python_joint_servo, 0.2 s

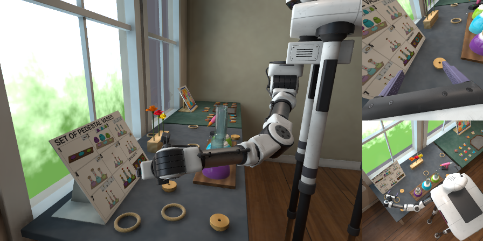R joints -94 65 61 52 -111 -98 -91, 587 495 914, 59 -61 -53, -72 -69 0, 97. Torso joints 678. Base. Camera 232 1028 1255, 42 -87 -26, -90 -44 0
arm.servo_j([-1.642, 1.135, 1.066, 0.904, -1.941, -1.708, -1.580])
arm.gripper.move(0.097)
torso.move(0.678)
base.move(0.000, 0.000, 0.000)

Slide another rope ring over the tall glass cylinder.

arm.servo_j([-1.649, 1.130, 1.067, 0.914, -1.939, -1.707, -1.581])
